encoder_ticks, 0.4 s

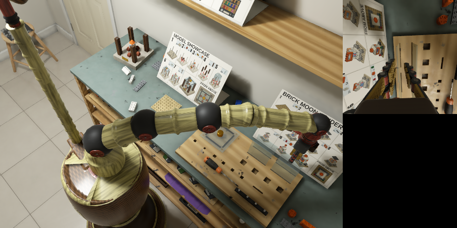R joints 37 61 8 34 1 76 44, 708 -503 149, 3 1 -100, -99 -15 -3, 22. Torso joints 216. Base. Camera -80 -640 1298, 35 47 -81, 79 -61 -1
2470,2739,2135,2438,2065,2912,2545,22,216,0,0,2048

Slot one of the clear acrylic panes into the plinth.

2470,2770,2163,2444,2065,2844,2544,22,216,0,0,2048
